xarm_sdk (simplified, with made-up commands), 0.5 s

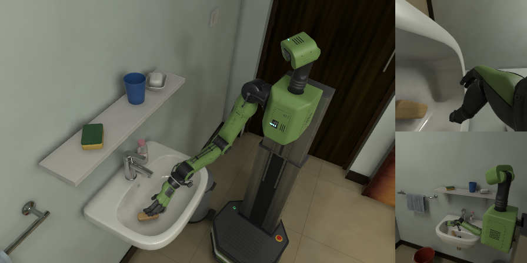R 625 -296 949, 43 -58 -69, 84 53 8, 73, tips 15 3 125, 21 91 126, 4 91 125, -13 91 121. Camera 1180 315 2164, -60 -43 -67, -62 78 7
arm.set_servo_cartesian([624.9, -295.6, 948.8, 173.2, 46.1, 117.3])
arm.set_gripper_position(650)
arm.move_thumb(14.7, 2.7, 124.6)
arm.move_index(20.8, 91.2, 125.5)
arm.move_middle(4.0, 90.9, 125.0)
arm.move_ring(-13.0, 91.3, 121.4)

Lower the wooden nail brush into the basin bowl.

finish()
